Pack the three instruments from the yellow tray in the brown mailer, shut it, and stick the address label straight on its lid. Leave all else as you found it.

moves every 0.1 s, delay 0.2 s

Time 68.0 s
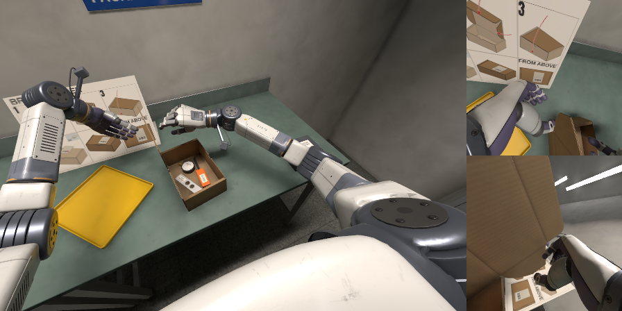C549 R445599365415551512449423461021t516521624i515572626m507543574r490540566l479539560e565602327 L411602370577563508554442439048t515484624i521422625m504421625r488419622l472418610e401586273 E474549

R497501499 L502501500
R491504498 L507503502
R486506498 L511504504
R483507499 L513505505
R485507499 L513504506
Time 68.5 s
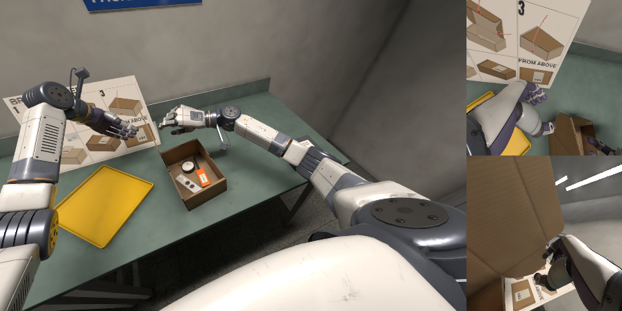C549 R444599365415551512449423461021t516521624i515572626m507543574r490540566l479539560e564602327 L412603370577563508554442439050t515485624i521421625m504420625r488419622l472418610e402586273 E474549

R486507498500501500500e487507497 L514504506
R492505498500504500500 L515502508
R499503497500507500500 L517501509
R506501495500510500500 L521500509
R507501494500512500500i501501500 L524500508
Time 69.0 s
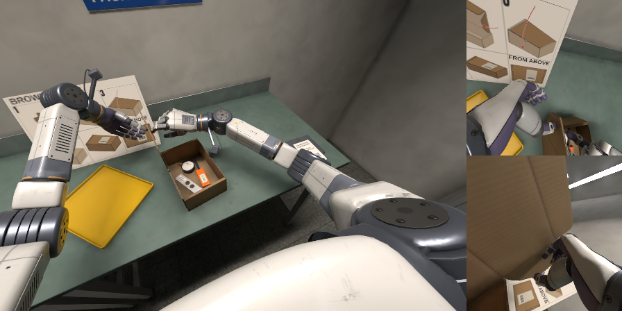C549 R437602364415551513448423462021t516521624i515571625m507543574r490540566l479539560e558605327 L419604373577563508554442439050t514486624i521421625m504420625r488419622l472418610e405587275 E474549

R506501492500512500500i501502500 L526501504t503500500
R505500491500512500500i501504501 L526501500t504501501
R504501490500512500500i500505501 L525501495t505502501
R503500489500512500500i500506501 L525500492
R501499488500511500500 L523500488
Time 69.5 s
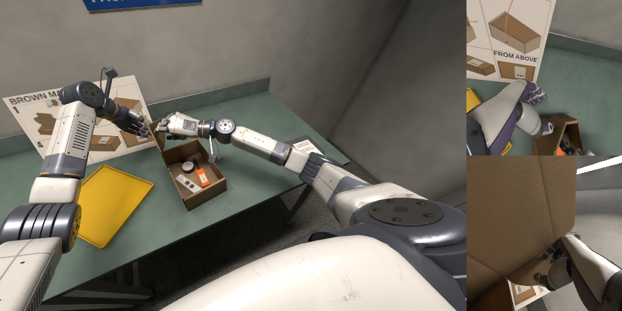C549 R440602362419551529442423473019t516521624i516568625m507543574r490540566l479539560e567605325 L429604375577563508554442439048t513484624i521421625m504420625r488419622l472418610e410588277 E474549

R501499489500510500500i499506501 L519500487t502505500
R501500494500508500500i499506501 L513500488t501506500
R502501498500505500500 Lt500506500
Lt499506500
Ri499503500 Lt498506500
